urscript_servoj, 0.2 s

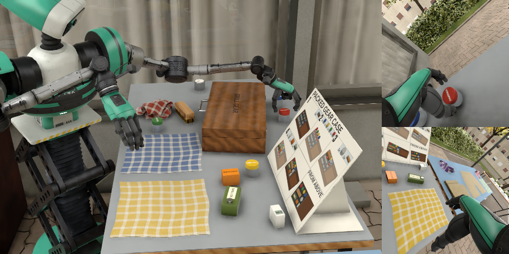R joints 100 26 -77 111 -121 97 -101, 483 7 1045, 0 0 -100, 100 0 0, 96, tips 15 -12 123, 21 106 124, 4 106 125, -13 107 122, -28 104 102. L joints 22 62 16 58 38 -59 17, 446 776 876, 4 7 -100, -63 -77 -8, 64, tips 15 -7 124, 24 -87 125, 6 -86 125, -10 -40 66, -22 -39 60. Torso joints 235. Base. Camera 1546 -617 1702, -69 56 -46, 64 77 -3
servoj([1.7416, 0.4614, -1.3511, 1.9342, -2.1032, 1.6876, -1.7619]) # right
rq_move(0) # right
set_thumb([0.015, -0.012, 0.123]) # right
set_index([0.021, 0.106, 0.124]) # right
set_middle([0.004, 0.106, 0.125]) # right
set_ring([-0.013, 0.107, 0.122]) # right
set_little([-0.028, 0.104, 0.102]) # right
servoj([0.3796, 1.0736, 0.2829, 1.0110, 0.6545, -1.0272, 0.3034]) # left
rq_move(84) # left
set_thumb([0.015, -0.007, 0.124]) # left
set_index([0.024, -0.087, 0.125]) # left
set_middle([0.006, -0.086, 0.125]) # left
set_ring([-0.010, -0.040, 0.066]) # left
set_little([-0.022, -0.039, 0.060]) # left
set_torso([0.235])
set_base([0.000, 0.000, 0.0000])

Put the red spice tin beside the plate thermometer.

servoj([0.3752, 1.0542, 0.2770, 0.9923, 0.6447, -0.9931, 0.3022]) # left
rq_move(95) # left
set_thumb([0.015, -0.008, 0.124]) # left
set_index([0.023, -0.085, 0.125]) # left
set_middle([0.006, -0.085, 0.125]) # left
set_ring([-0.010, -0.041, 0.066]) # left
set_little([-0.021, -0.039, 0.060]) # left
set_base([0.000, 0.000, -0.0001])
